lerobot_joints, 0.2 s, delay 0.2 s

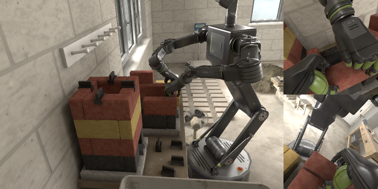R joints 78 6 -85 67 114 -96 -97, 412 33 231, -1 -2 -100, -94 34 0, 33, tips 14 13 124, 14 77 125, 6 45 63, -10 43 56, -22 42 51. L joints 84 58 -101 119 59 -38 60, 448 125 229, -11 -32 -94, -94 34 -1, 32, tips 14 -14 124, 14 -78 125, 6 -45 63, -10 -43 56, -22 -42 51. Torso joints 461. Base. Camera 838 1219 813, -16 -88 -44, -97 21 -7
{"right_j1.pos": 78.5, "right_j2.pos": 5.7, "right_j3.pos": -85.0, "right_j4.pos": 66.6, "right_j5.pos": 114.4, "right_j6.pos": -95.8, "right_j7.pos": -97.3, "right_grip.pos": 34, "right_thumb_x.pos": 14.0, "right_thumb_y.pos": 13.3, "right_thumb_z.pos": 124.2, "right_index_x.pos": 14.5, "right_index_y.pos": 76.8, "right_index_z.pos": 125.3, "right_middle_x.pos": 6.5, "right_middle_y.pos": 45.0, "right_middle_z.pos": 62.8, "right_ring_x.pos": -10.3, "right_ring_y.pos": 42.8, "right_ring_z.pos": 56.1, "right_little_x.pos": -21.9, "right_little_y.pos": 41.8, "right_little_z.pos": 50.6, "left_j1.pos": 84.1, "left_j2.pos": 58.5, "left_j3.pos": -101.3, "left_j4.pos": 119.2, "left_j5.pos": 59.3, "left_j6.pos": -38.4, "left_j7.pos": 60.0, "left_grip.pos": 33, "left_thumb_x.pos": 14.3, "left_thumb_y.pos": -14.3, "left_thumb_z.pos": 124.4, "left_index_x.pos": 14.3, "left_index_y.pos": -77.8, "left_index_z.pos": 125.4, "left_middle_x.pos": 6.3, "left_middle_y.pos": -45.1, "left_middle_z.pos": 62.8, "left_ring_x.pos": -9.9, "left_ring_y.pos": -43.1, "left_ring_z.pos": 56.0, "left_little_x.pos": -22.0, "left_little_y.pos": -42.1, "left_little_z.pos": 51.0, "t1.pos": 460.7, "forward.pos": 0.0, "left.pos": 0.0, "turn_left.pos": 0.0}

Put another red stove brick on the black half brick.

{"right_j1.pos": 78.4, "right_j2.pos": 5.5, "right_j3.pos": -85.1, "right_j4.pos": 66.4, "right_j5.pos": 114.1, "right_j6.pos": -95.8, "right_j7.pos": -97.3, "right_grip.pos": 20, "right_thumb_x.pos": 14.0, "right_thumb_y.pos": 12.3, "right_thumb_z.pos": 124.2, "right_index_x.pos": 14.5, "right_index_y.pos": 77.8, "right_index_z.pos": 125.3, "right_middle_x.pos": 6.5, "right_middle_y.pos": 44.5, "right_middle_z.pos": 63.5, "right_ring_x.pos": -10.4, "right_ring_y.pos": 43.1, "right_ring_z.pos": 56.0, "right_little_x.pos": -21.4, "right_little_y.pos": 41.3, "right_little_z.pos": 51.4, "left_j1.pos": 83.9, "left_j2.pos": 58.6, "left_j3.pos": -101.3, "left_j4.pos": 119.2, "left_j5.pos": 59.3, "left_j6.pos": -38.2, "left_j7.pos": 59.9, "left_grip.pos": 19, "left_thumb_x.pos": 14.3, "left_thumb_y.pos": -13.4, "left_thumb_z.pos": 124.4, "left_index_x.pos": 14.3, "left_index_y.pos": -78.9, "left_index_z.pos": 125.4, "left_middle_x.pos": 6.4, "left_middle_y.pos": -44.3, "left_middle_z.pos": 63.3, "left_ring_x.pos": -10.1, "left_ring_y.pos": -42.6, "left_ring_z.pos": 55.8, "left_little_x.pos": -21.4, "left_little_y.pos": -41.7, "left_little_z.pos": 51.3, "t1.pos": 460.9, "forward.pos": 0.0, "left.pos": 0.1, "turn_left.pos": 0.0}
